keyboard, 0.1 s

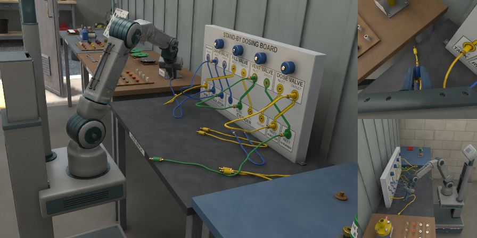R -9 454 1718, 13 82 56, 97 1 -24, 13. Base. Camera 604, 2 37 93, 100 -4 0

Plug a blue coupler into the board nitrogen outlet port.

> d2 r9 s4 e4 x13
